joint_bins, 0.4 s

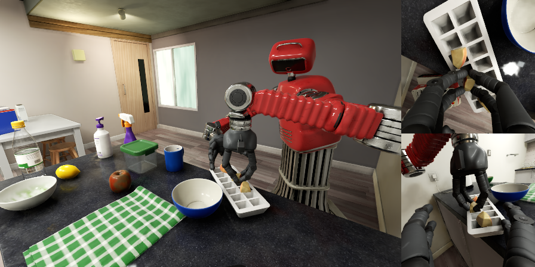R joints 84 -21 -75 54 133 -40 22, 446 434 62, -34 94 -10, 94 32 -13, 126, tips 18 -74 147, 18 74 147, -18 74 147, -18 -74 147. L joints 86 92 -55 110 -85 102 14, 431 522 43, 0 0 -100, 100 -8 0, 0, tips 19 7 146, 18 -9 147, -18 -13 146, -18 12 146. Torso joints 169. Camera 487 1031 335, 10 -95 -30, -99 -10 -3

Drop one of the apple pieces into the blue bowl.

128 128 128 128 128 128 128 255 128 128 128 128 128 128 128 128 128 128 128 128 135 120 138 116 128 146 123 0 128 128 128 128 128 128 128 128 128 128 128 128 128
